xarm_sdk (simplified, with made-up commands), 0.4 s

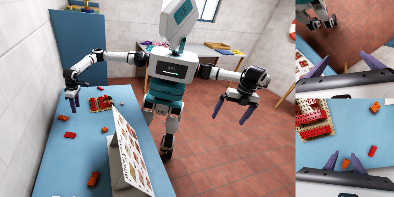R 401 -578 855, 1 -4 -100, 97 25 0, 52. L 420 340 1070, 0 0 -100, 0 100 0, 128. Base. Camera 1047 -11 1533, -81 -10 -58, -21 97 12
right.set_servo_cartesian([400.9, -577.7, 855.0, 179.9, 2.2, 104.3])
right.set_gripper_position(348)
left.set_servo_cartesian([420.0, 339.6, 1070.5, -180.0, 0.2, -179.9])
left.set_gripper_position(850)
base.move(0.0, 0.0, 0.0)

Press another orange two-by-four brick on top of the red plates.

right.set_servo_cartesian([438.4, -659.9, 838.3, 179.7, 3.4, 87.8])
left.set_servo_cartesian([420.1, 339.6, 1070.4, -180.0, 0.2, -179.9])
